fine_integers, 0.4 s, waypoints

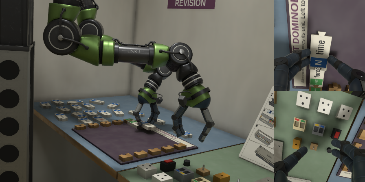R 429 -312 134, -1 0 -100, -68 73 1, 52, tips 0 -35 146, 12 34 147, -12 34 147. L 399 113 38, 0 0 -100, -93 -38 0, 35, tips 0 26 145, 12 -26 146, -12 -26 146. Base. Camera 37 -1212 449, 23 95 -20, 97 -21 7
42932,-31158,13397,11532,-29179,-96,5171,0,-3492,14595,1151,3399,14680,-1151,3380,14674,39871,11301,3820,26079,-17486,-28,3480,0,2558,14455,1152,-2622,14625,-1151,-2642,14614,0,0,0

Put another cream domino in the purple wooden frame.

42972,-31168,13383,11531,-29175,-97,5197,0,-3486,14600,1152,3433,14684,-1152,3434,14679,39944,11242,3176,26152,-17370,-45,1947,0,1329,14145,1151,-1539,14335,-1152,-1560,14326,-10,2,-1
